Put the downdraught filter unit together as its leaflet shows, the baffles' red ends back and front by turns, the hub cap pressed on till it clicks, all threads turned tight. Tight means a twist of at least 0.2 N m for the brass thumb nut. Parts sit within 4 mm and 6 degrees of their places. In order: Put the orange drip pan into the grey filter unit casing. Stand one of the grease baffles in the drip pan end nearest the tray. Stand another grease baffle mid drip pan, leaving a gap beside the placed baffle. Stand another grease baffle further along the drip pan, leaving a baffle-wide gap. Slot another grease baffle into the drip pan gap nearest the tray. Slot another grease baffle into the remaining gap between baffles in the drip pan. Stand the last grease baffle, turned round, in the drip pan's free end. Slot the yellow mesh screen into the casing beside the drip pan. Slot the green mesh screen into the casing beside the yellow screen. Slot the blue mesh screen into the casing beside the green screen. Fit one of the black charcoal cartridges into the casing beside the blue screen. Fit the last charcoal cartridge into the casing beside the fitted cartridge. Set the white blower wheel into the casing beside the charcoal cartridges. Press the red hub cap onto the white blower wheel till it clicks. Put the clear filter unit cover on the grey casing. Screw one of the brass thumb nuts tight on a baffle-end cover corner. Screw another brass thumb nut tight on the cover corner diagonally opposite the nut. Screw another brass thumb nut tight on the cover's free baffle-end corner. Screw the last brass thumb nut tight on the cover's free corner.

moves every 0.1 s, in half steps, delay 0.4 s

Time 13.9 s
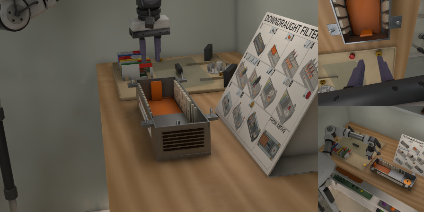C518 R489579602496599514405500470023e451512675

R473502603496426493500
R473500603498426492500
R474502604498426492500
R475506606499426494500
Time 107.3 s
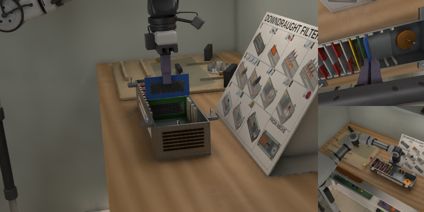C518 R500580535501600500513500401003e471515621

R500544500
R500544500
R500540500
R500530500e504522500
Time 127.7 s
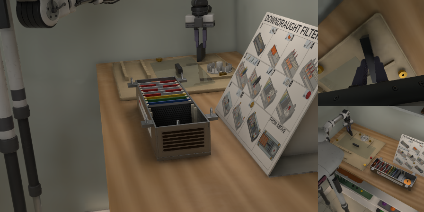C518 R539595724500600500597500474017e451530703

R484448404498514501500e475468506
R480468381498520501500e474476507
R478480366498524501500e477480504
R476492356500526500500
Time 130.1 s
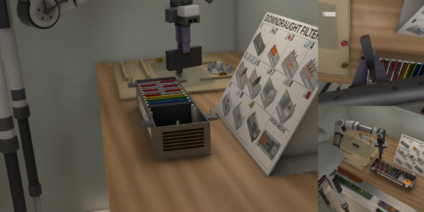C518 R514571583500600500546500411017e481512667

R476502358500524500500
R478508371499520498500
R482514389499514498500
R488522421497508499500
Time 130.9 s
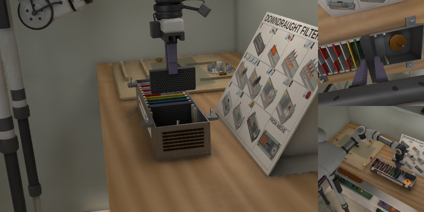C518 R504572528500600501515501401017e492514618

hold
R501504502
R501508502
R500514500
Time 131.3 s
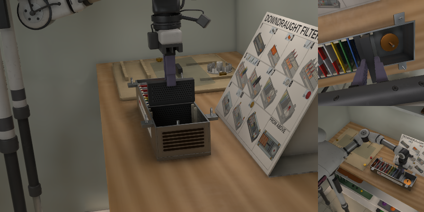C518 R502576521500600500514500401017e492517612

R500518500
R500522500
R500524500
R500534500
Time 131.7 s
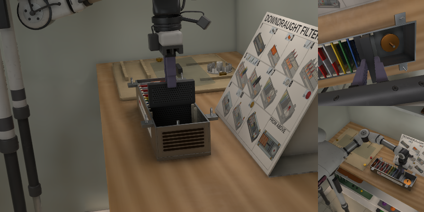C518 R503578521500600500514500401017e492517612

R500542500
R500542500
R500532500
R500516500
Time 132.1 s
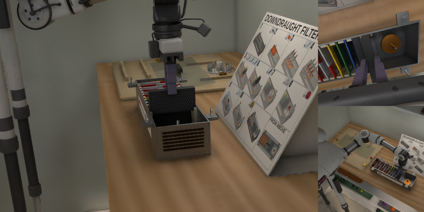C518 R503582521500600499514499401017e493519612

hold
hold
R500500500
R500504500
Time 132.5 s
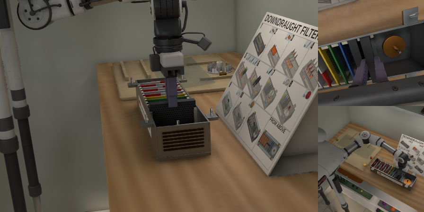C518 R503590521500600499514499401017e494523611

R500508500
R500510500
R499510498
R499510498
R500510500
hold
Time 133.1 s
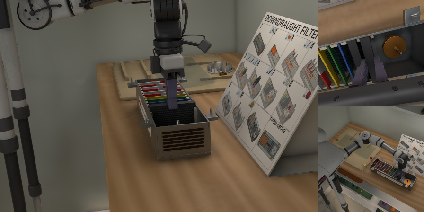C518 R503591521500600500514500401017e494523611

R500504500
R500500500
hold
hold
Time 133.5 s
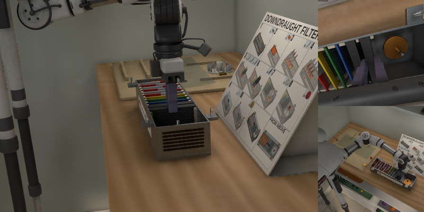C518 R503593521500600500514500401017e494524611

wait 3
R499500498500500500510
R499500498500500500503
R500494500
R501482502
R500462504
R498446501
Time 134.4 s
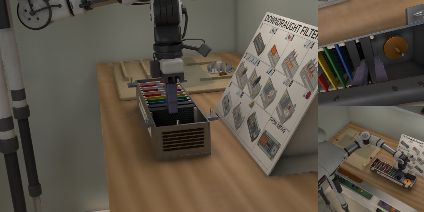C518 R503593521500600500514500401017e494524611

R503446510
R511458533
R520472565500500500516
R529484595
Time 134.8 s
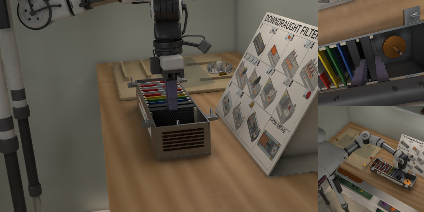C518 R503589521500600499514499401020e494523611

R535492617
R539496631
R540498637503500501500
R542500640
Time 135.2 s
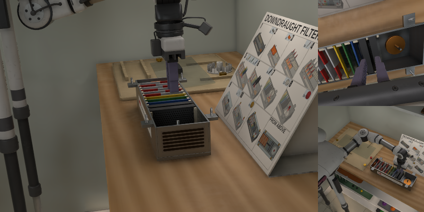C518 R504581527500600499514499401020e493518618

R542502640
R542500640
R542500640e458510605
R542500640
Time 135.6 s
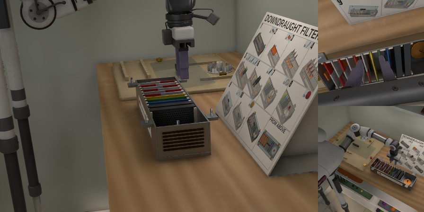C518 R512579552500600499514499401036e492516641

R542502640
R542500640
R542500640
R542500640
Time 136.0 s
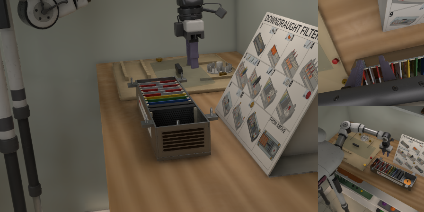C518 R521579580500600500513500401036e484516663

R541500639
R542500640
R542500640
R542500640
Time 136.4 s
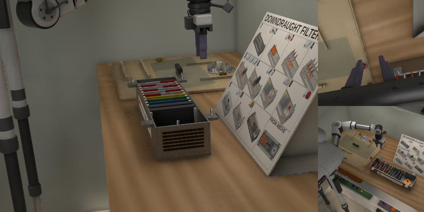C518 R530579608500600500513500401036e474518680

R541502639
R540508637
R539516631
R533526613
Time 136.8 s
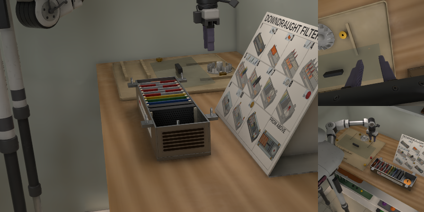C518 R538579636500600500513500401036e465520690

R526536587
R517548555
R509546527
R503530510
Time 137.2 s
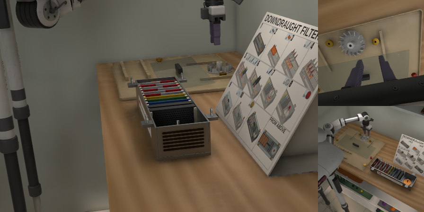C518 R547581663500600499513499401036e461523694

hold
hold
hold
hold
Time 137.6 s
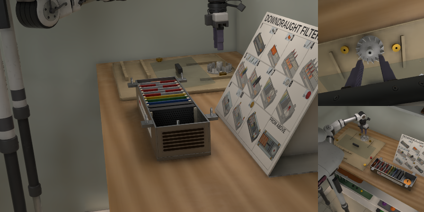C518 R550589676500600499513499401036e462528695

R502512499
R502524499
R500542500
R500550500
R500552500
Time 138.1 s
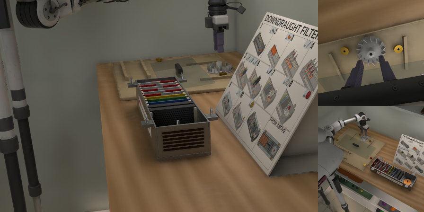C518 R551591677500600500514500401036e462528695

R500544500
R500534500
R500528500
R500518500
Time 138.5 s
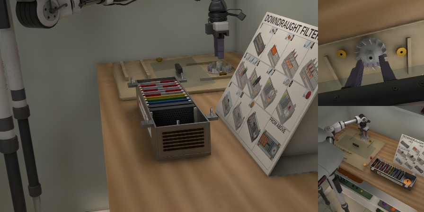C518 R551598677500600500514500401036e462532695

hold
hold
R500498500
hold
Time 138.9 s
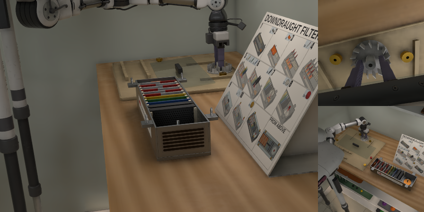C518 R551605676500600500514500401036e462536695

hold
R500500500500500500464
hold
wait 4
R500498500
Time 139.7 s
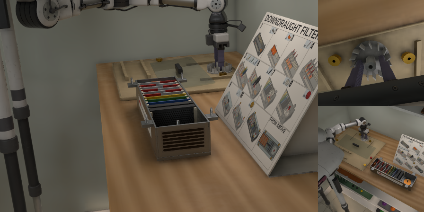C518 R551606676500600500514500401036e462536695

R500484500
R500466500
R500438500
R498420497e497464499
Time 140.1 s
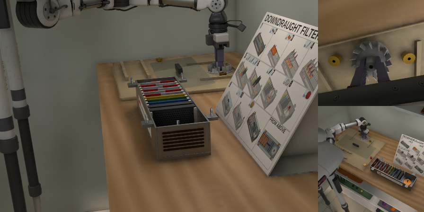C518 R551606676500600500514500401021e462536695

R497408483e496460498
R490414464
R483428433
R476446405
